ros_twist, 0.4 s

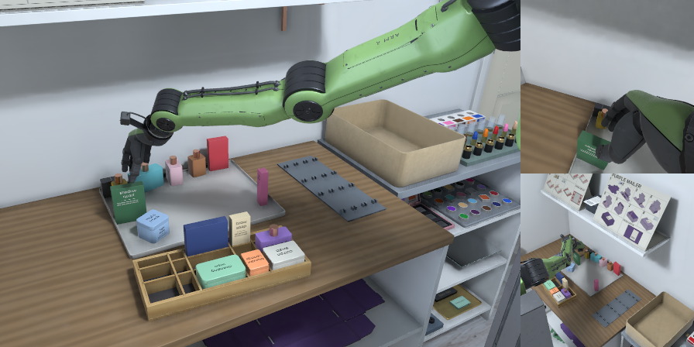R 580 -642 134, 34 1 -94, 2 -100 0, 32, tips 15 23 125, 24 70 125, 6 70 125, -10 40 66. Base. Camera 656 358 662, -32 -82 -48, -93 36 2

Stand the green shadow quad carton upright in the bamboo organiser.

twist: {linear: {x: 0.001, y: 0.001, z: -0.086}, angular: {x: 0.00, y: 0.00, z: 0.00}}
gripper: {position: 0.032}
thumb: {thumb_x: 0.000, thumb_y: 0.000, thumb_z: 0.000}
index: {index_x: 0.000, index_y: 0.000, index_z: 0.000}
middle: {middle_x: 0.000, middle_y: 0.000, middle_z: 0.000}
ring: {ring_x: 0.000, ring_y: 0.000, ring_z: 0.000}
cmd_vel: {linear: {x: 0.000, y: 0.000}, angular: {z: 0.000}}
